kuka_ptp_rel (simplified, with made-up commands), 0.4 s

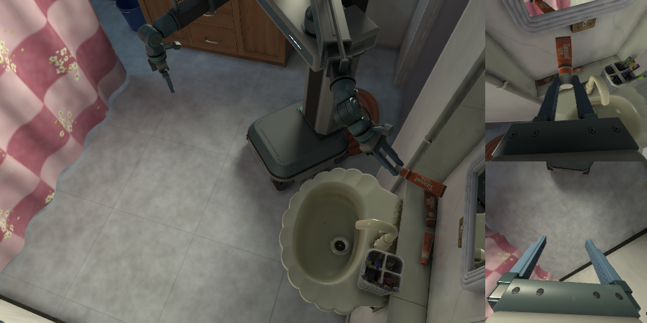R joints -17 107 126 0 -90 17, 656 16 1088, 0 0 -100, 0 100 0, 80. L joints 66 46 46 -46 -63 -114, 162 782 1178, -39 68 -62, 87 50 0, 26. Torso joints 837. Camera 730 1075 2167, -15 -47 -87, -90 43 -8

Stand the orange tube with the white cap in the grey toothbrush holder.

L: PTP_REL {A1 2.79, A2 30.9, A3 30.9, A4 14.08, A5 -0.21, A6 3.43}
L: GRIP(20.6)
